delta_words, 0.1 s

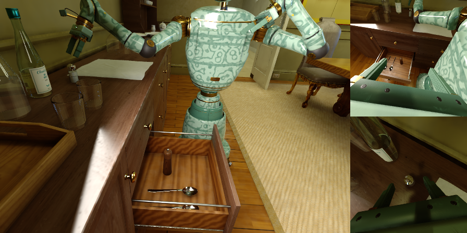R -454 171 854, -38 84 -38, -72 -1 70, 76. L 347 55 949, -77 62 -12, -3 15 99, 110. Camera 833, 2 49 87, 100 -4 0

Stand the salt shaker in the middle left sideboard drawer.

R left 8 down 36 near 8 tipaway 0 L right 0
